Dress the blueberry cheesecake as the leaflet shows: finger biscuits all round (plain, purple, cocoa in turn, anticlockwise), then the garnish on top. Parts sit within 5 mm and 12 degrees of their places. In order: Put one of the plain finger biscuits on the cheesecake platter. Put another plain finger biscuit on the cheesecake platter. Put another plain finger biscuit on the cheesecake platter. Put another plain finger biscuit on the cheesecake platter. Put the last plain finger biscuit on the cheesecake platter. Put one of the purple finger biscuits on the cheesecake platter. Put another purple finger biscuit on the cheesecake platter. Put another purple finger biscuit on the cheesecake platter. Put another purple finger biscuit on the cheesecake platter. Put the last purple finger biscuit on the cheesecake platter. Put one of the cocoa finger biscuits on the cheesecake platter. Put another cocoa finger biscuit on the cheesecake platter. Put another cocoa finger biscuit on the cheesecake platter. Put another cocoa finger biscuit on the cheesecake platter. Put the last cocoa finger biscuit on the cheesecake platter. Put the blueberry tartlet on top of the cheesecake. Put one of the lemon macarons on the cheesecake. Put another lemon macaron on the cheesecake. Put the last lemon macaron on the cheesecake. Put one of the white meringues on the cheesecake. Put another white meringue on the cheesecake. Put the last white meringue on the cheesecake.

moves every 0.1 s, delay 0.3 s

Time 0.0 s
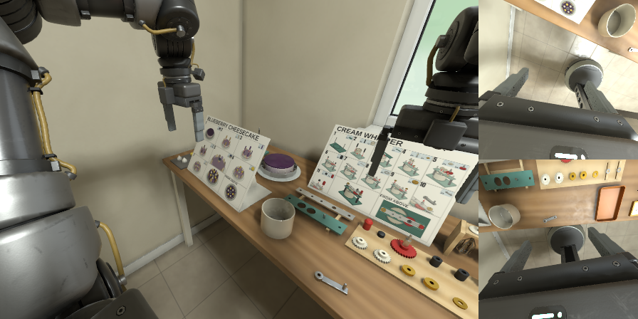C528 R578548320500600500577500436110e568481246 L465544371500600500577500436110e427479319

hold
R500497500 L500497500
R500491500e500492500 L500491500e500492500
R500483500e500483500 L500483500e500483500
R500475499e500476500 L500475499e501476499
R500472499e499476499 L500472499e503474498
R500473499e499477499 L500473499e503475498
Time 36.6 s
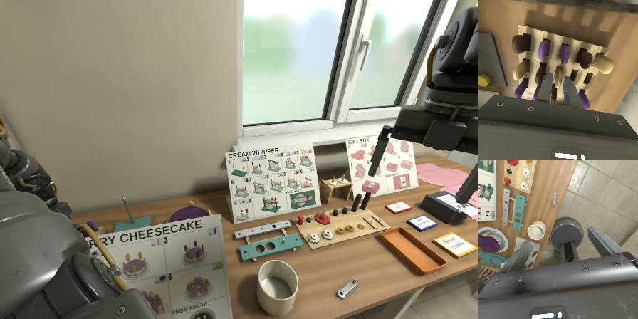C528 R578548320500600500577500436110e568481246 L352638360499600500487500599022e383522323

L500474500500499500500
L500459500500495500500
L503451500500490500500
L514452500500485500500
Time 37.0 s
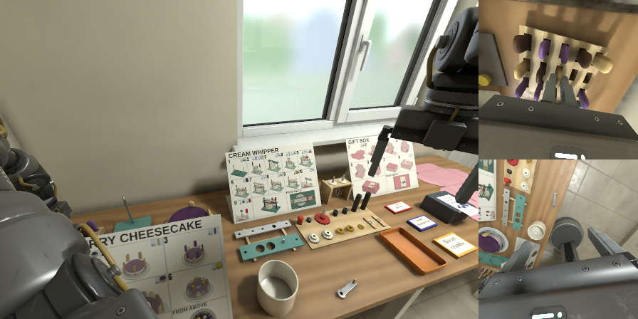C528 R578548320500600500577500436110e568481246 L352635360500600500487500599011e384519322

L528462501500482500500
L542477504500480499500
L549489508500480499500
L551497512500480500500
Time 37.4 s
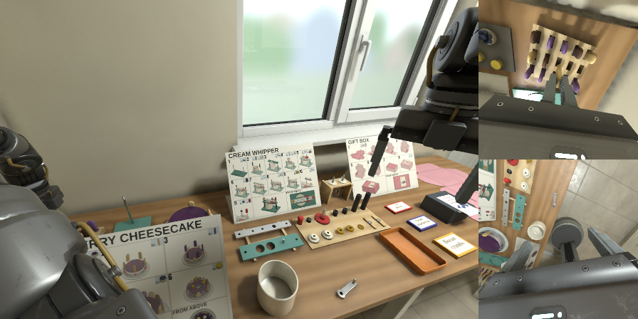C528 R578548320500600500577500436110e568481246 L354619361499600500475500597011e387509318

L550499514499481500500
L551500516499481500500
L551500518500480499500
L550500520500480500500
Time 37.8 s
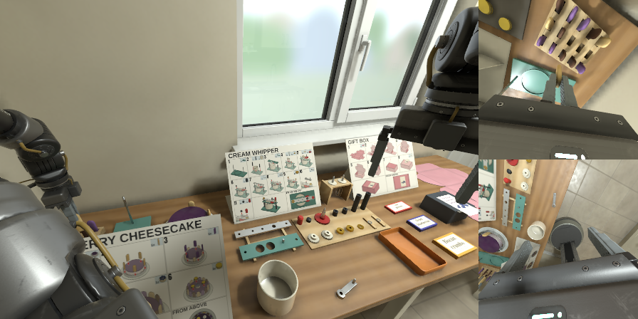C528 R578548320500600500577500436110e568481246 L374613364499600500447500585011e392501317

L549499522500480500500
L548500522500481500500
L548500523501480499500
L547500523500480499500
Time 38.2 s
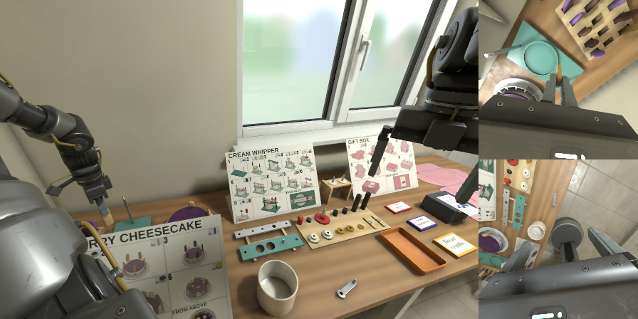C528 R578548320500600500577500436110e568481246 L393613372499600499426500567011e396502323

L548500523500480499500
L549501523500481500500
L548503521500482500500
L540507516500486500500
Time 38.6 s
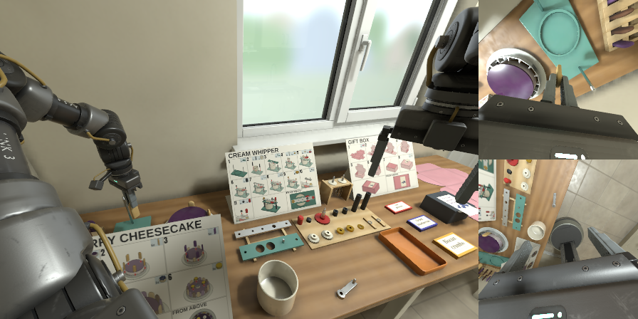C528 R578549320500600500577500436110e568481246 L410613380500600499412500548011e399505329

L529510511501491500500
L516508505
L506504502
L501500500500500499500
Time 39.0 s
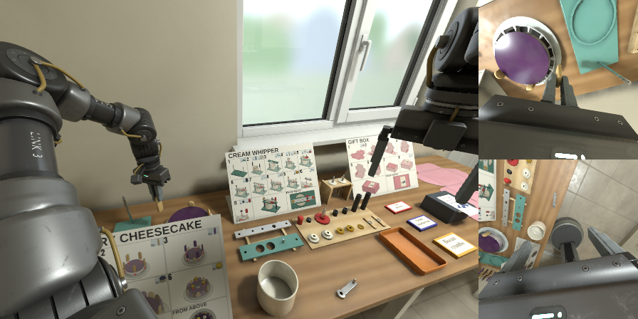C528 R578549320500600500577500436110e567481246 L429615388500600499403500524011e408510341

hold
hold
L500510500
L500521499
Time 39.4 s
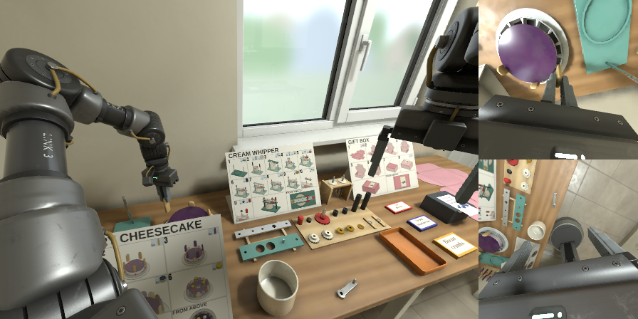C528 R578548320500600500577500436110e568481246 L432616389500600500403500522011e409511342

L500531499
L500533500
L500530500
L500524500
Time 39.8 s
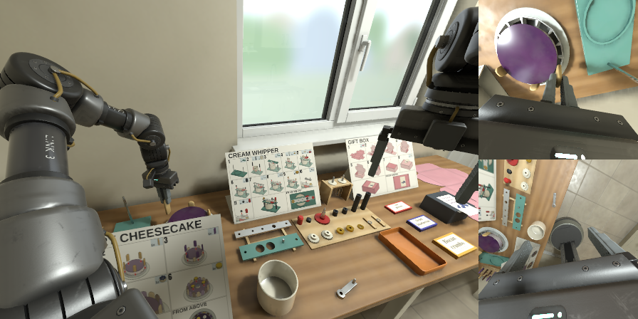C528 R578548320500600500577500436110e568481246 L432621389500600499403500522011e409515345

L500518499
L500513499
L500508499
L500503500
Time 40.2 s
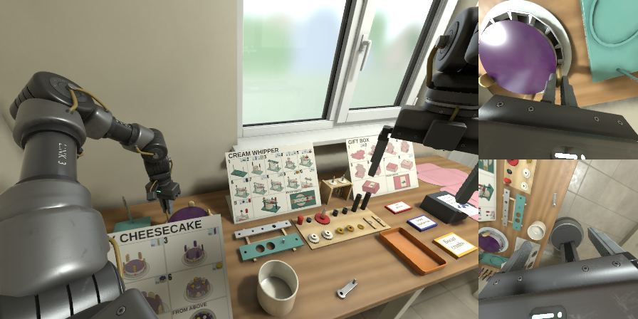C528 R578549320500600500577500436110e568481246 L432633389500600499403500522011e409522348

hold
hold
hold
L500500500500500500511
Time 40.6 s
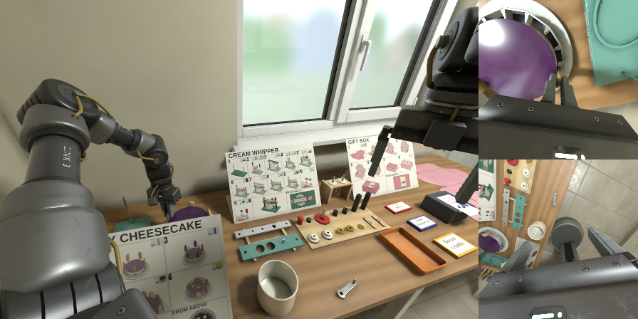C528 R578548320500600500577500436110e568481246 L432636389500600499403501522011e409523349

hold
hold
hold
hold
hold
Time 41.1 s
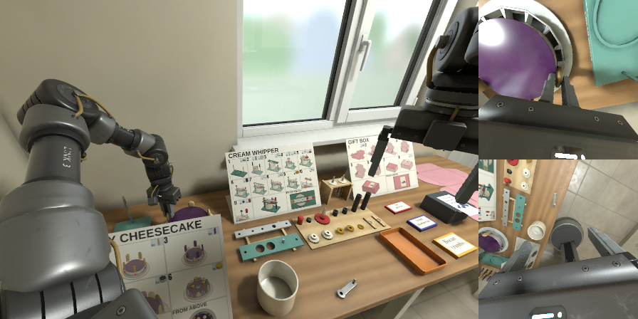C528 R578548320500600500577500436110e568481246 L432636389500600500403501522022e409523349

L500493499
L500480500
L495472496500502500500
L484472489500506500500
L472480482500511500500
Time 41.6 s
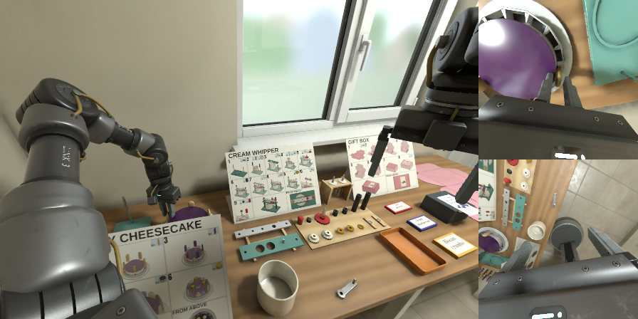C528 R578549320500600500577500436110e568481246 L432634389500600500403501522022e409523349

L462489478500516500500
L458497475500519500500
L456500474500520501500
L457500474500520501500
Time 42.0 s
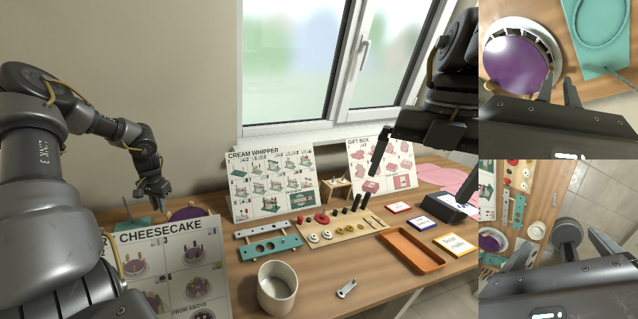C528 R578548320500600500577500436110e568481246 L423624384501600500406501535022e402514339

L457499475500520501500
L456499474499520500500
L456500474499520500500
L456500474500520500500
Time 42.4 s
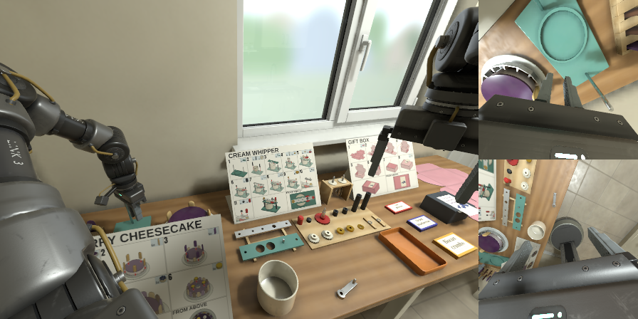C528 R578548320500600500577500436110e568481246 L408624375500600500418500557022e396511331

L457500474500520500500
L456499474500520500500
L456499474500520500500
L457500474500520500500
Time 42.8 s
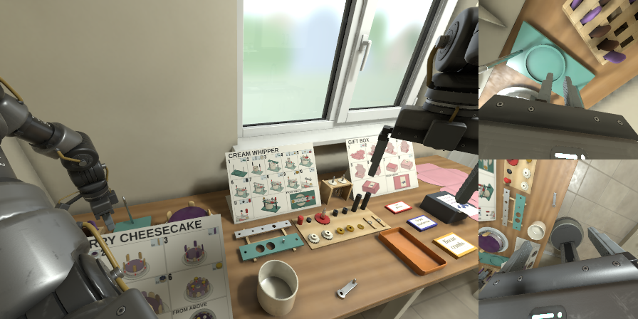C528 R578548320500600500577500436110e568481246 L388624363500600500439500579022e391506321

L457500474500520501500
L456501474500520501500
L456504474500520500500
L462510478500517500500
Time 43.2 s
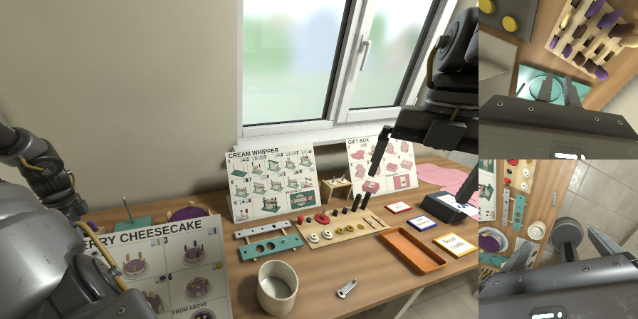C528 R578548320500600500577500436110e568481246 L373624354500600500460500591022e389505316

L472517483500511500500
L483517490500506501500
hold
L498502499
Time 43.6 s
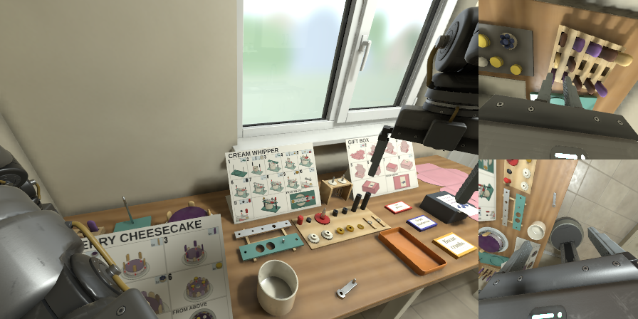C528 R578548320500600500577500436110e568481246 L356628344500600500485500599022e385508313

hold
hold
L500507500
L500514500500500499500
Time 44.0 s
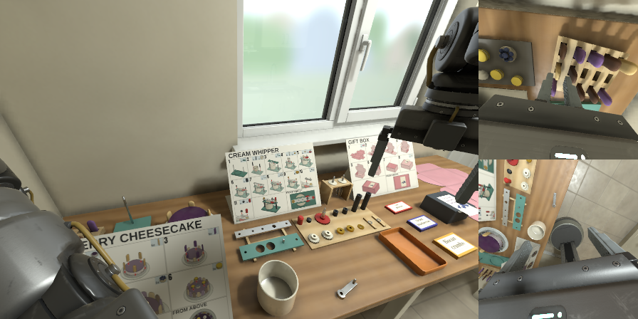C528 R578549320500600500577500436110e568481246 L354631343499600500487500599022e384510314

L500517500
L500514499
L500510499
L500505500
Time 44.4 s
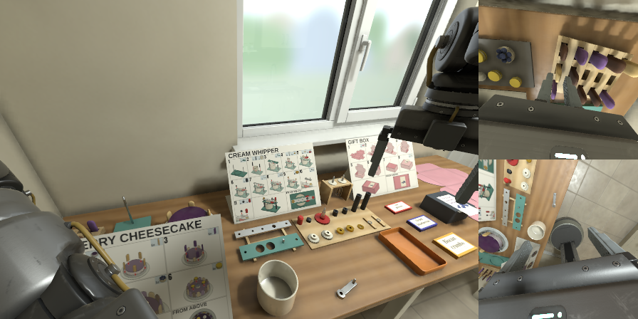C528 R578548320500600500577500436110e568481246 L354635343500600500487500599022e382513315

hold
hold
L501500499500500500488
hold
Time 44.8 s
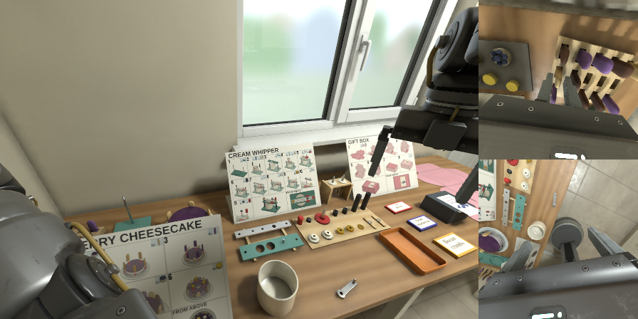C528 R578548320500600500577500436110e568481246 L354638343500600500487500599022e382515316

hold
hold
L500498500
L500487500
L500474500
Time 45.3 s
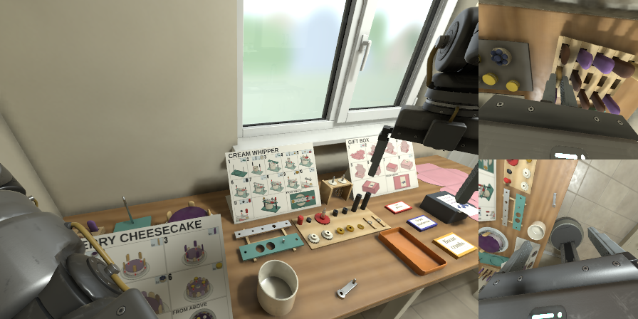C528 R578548320500600500577500436110e568481246 L354638342500600500487500599011e382515316

L500458500500502500500
L502450501500505500500
L513452507500508500500
L526462515500510500500
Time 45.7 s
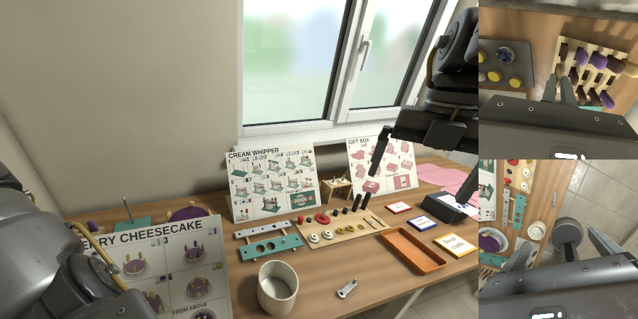C528 R578548320500600500577500436110e568481246 L354631342500600500487500599011e383512314

L540477521499511500500
L548489523499512500500
L552497521500511500500
L554499519501511500500
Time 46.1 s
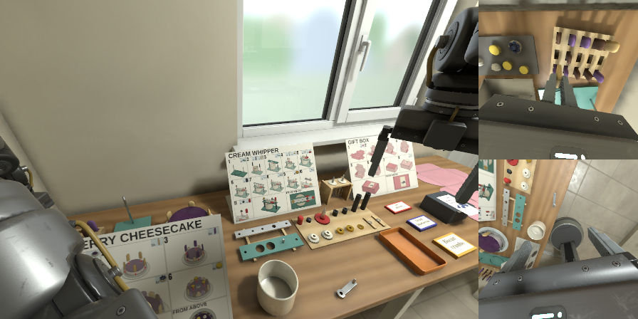C528 R578548320500600500577500436110e568481246 L360614347500600500498500600011e391499312

L554500516500511499500
L555500514500511499500
L555500512500511499500
L556500511500511500500
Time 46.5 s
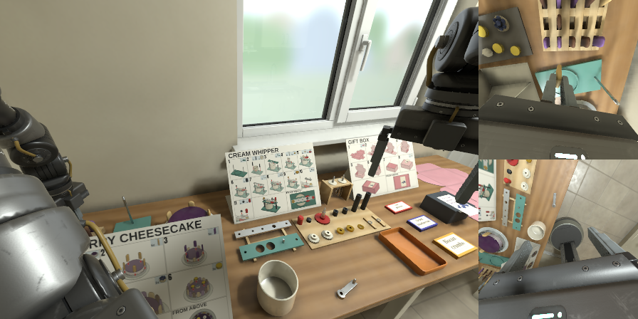C528 R578549320500600500577500436110e568481246 L381613355499600500514500599011e400493317

L557500510500512500500e509500508
L557500509500511500500e495507504
L556499509500511499500e489512505
L556500509500511499500e494514513
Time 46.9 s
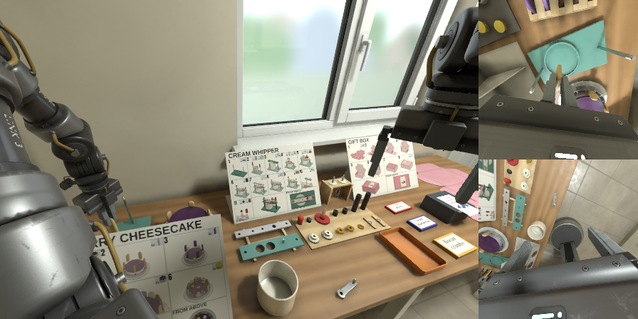C528 R578548320500600500577500436110e568481246 L403613360499600499529501596011e409491322

L556500511500511499500e503513519
L554502511500511500500e515510524
L544507509500508500500e520509525
L532511507
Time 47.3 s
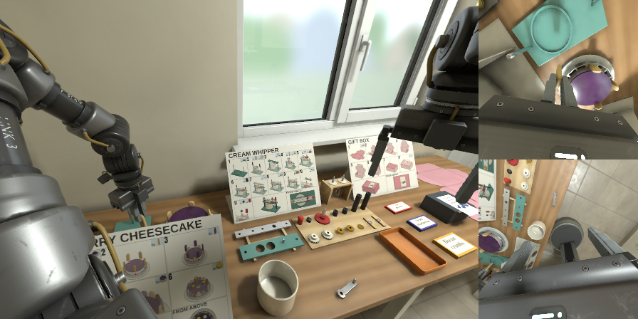C528 R578548320500600500577500436110e568481246 L428613364500600500545500589011e408495327

L517509504500501499500
hold
hold
hold
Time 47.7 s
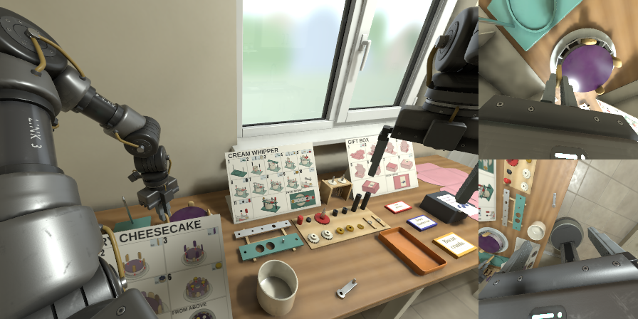C528 R578549320500600500577500436110e567481246 L441616367499600499551501586011e413498335

hold
hold
L500511500
L500522500501501500500
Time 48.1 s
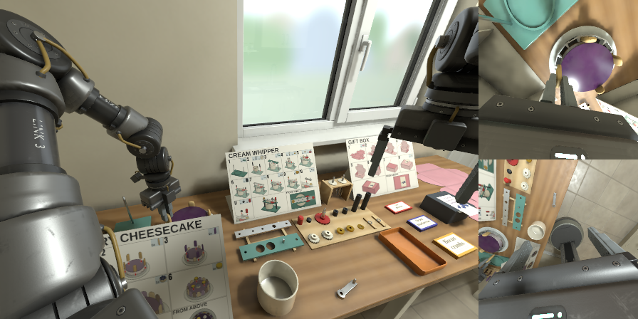C528 R578548320500600500577500436110e568481246 L442616367500600499551501586011e414499336

L499531500
L500532500
L500530500
L500526500
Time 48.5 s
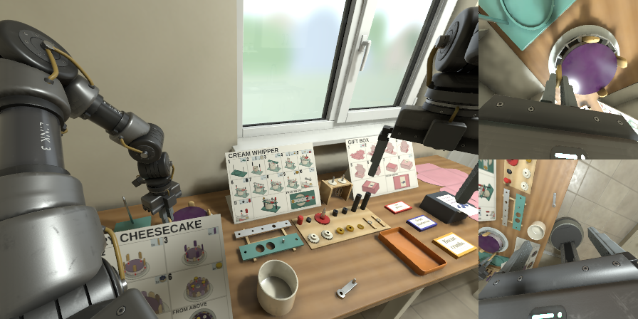C528 R578548320500600500577500436110e568481246 L441623367500600500552500585011e414504340

L500519500
L500513499
L500507499
hold
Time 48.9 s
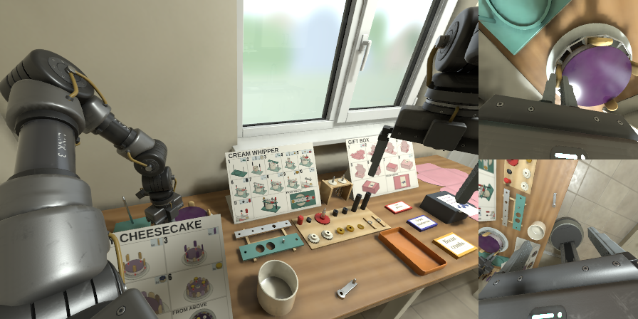C528 R578548320500600500577500436110e568481246 L441633367500600500552500585011e413511345

hold
hold
L500500500500500500511
hold
hold
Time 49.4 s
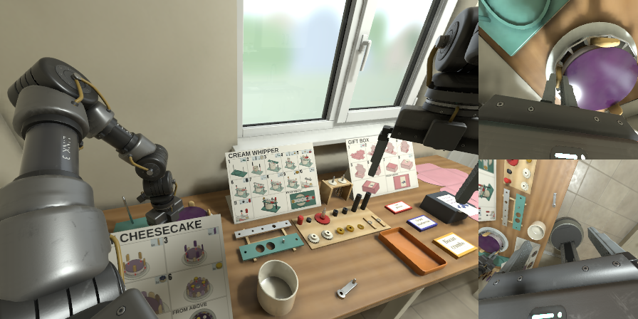C528 R578548320500600500577500436110e568481246 L441636367500600500552500585011e413514347

hold
L500492500
L501480500
L493472500500499500500
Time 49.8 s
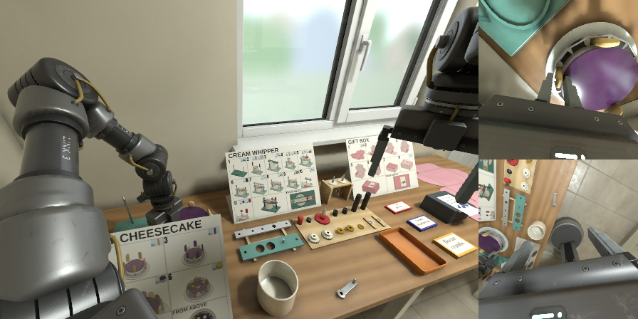C528 R578548320500600500577500436110e568481246 L441636367500600500552500585022e413514347

L480472501500497500500e491478478
L463480503500494500500
L451490505499491500500
L444498505499490500500
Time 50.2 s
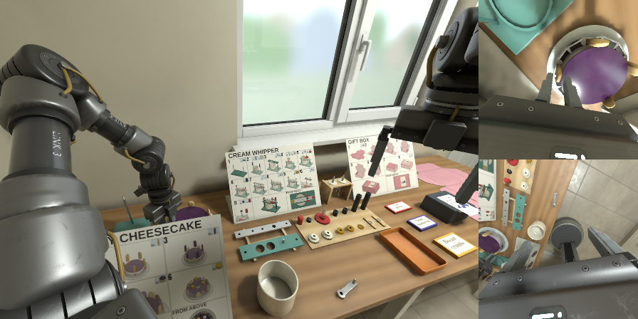C528 R578549320500600500577500436110e567481246 L438627367500600500551500586022e411507341

L441500506500489500500
L442500505500489501500
L442499505500488501500
L442500506500488501500
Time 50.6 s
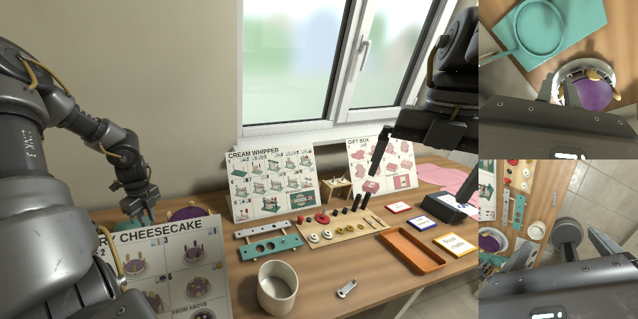C528 R578548320500600500577500436110e568481246 L420624369501600500541500591022e404505334

L441500506500488500500
L442500506500489500500
L442500505500489501500
L442500505500489501500
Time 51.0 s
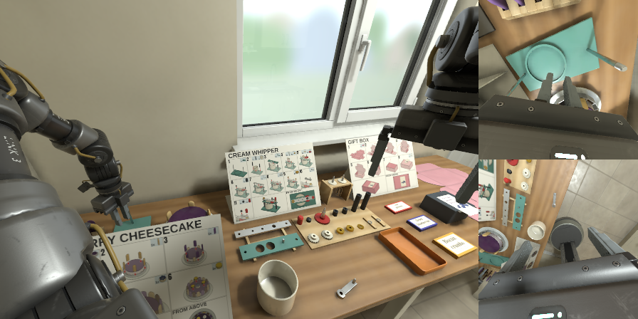C528 R578548320500600500577500436110e568481246 L394624372501600500524500597022e395508328

L441500506500488501500
L442500506500489501500
L442500506500489501500
L442501505501489500500
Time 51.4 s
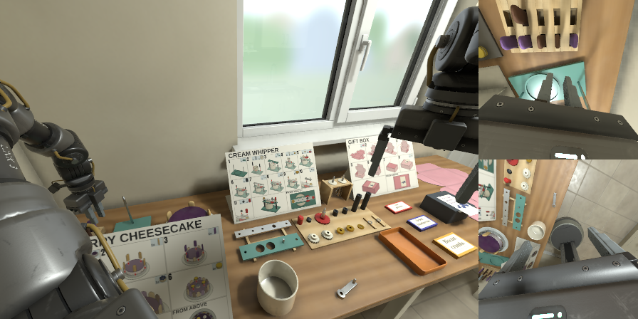C528 R578548320500600500577500436110e568481246 L371624374500600499508501600022e390513327

L442504505501488500500
L450510505500490501500
L464518504500494501500
L479518502500497501500
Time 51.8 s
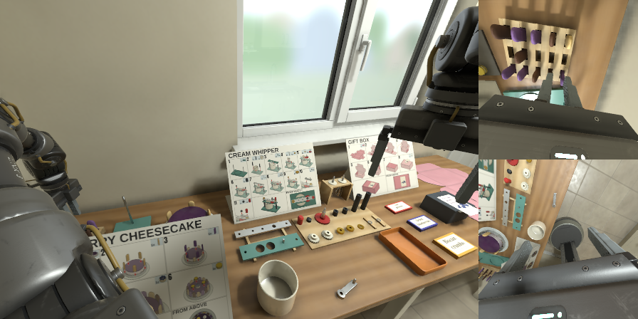C528 R578548320500600500577500436110e568481246 L348625376501600500493500600022e386523328

hold
L498502500
hold
hold
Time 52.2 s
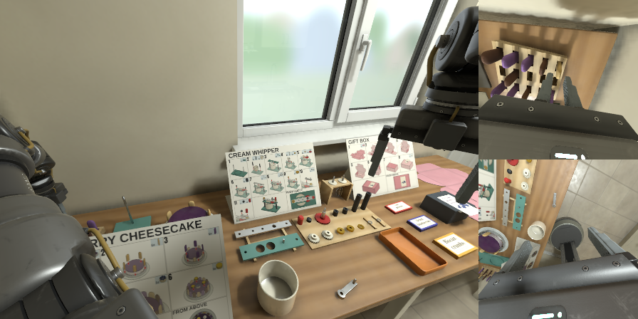C528 R578548320500600500577500436110e568481246 L338630377500600499487501599022e384533331

L500507500
L500514500
L500517499
L500514499
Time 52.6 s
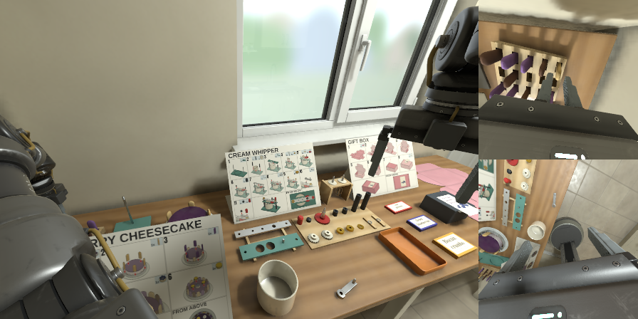C528 R578548320500600500577500436110e568481246 L338631377500600500487500599022e384534331

L501509500
L501505500
L501502500
L500501500
